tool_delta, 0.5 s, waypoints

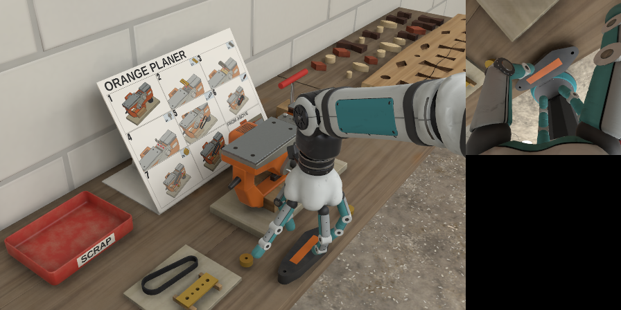R 137 632 710, 0 100 0, 78 0 -62, 60, tips 0 -38 146, 113 -36 129, 22 31 147, -22 31 147, -111 -36 131. Base. Camera 698, 0 54 84, 100 0 0

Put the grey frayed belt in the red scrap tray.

R506500498507500499493t500504500i500500500m498497500r503497500l497499497 B500500500
